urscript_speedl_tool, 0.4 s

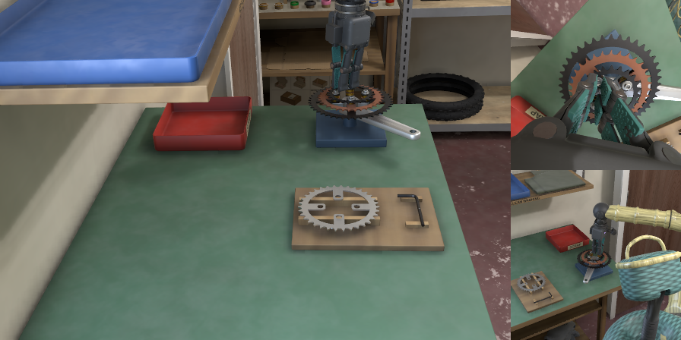R 167 554 1309, -5 100 -2, 50 0 -87, 9. Camera 667, -3 51 86, 100 6 0

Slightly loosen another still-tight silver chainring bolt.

speedl(in_tool([0.005, 0.013, -0.002, -0.07, 0.00, -1.41]), a=5)
rq_move(255)
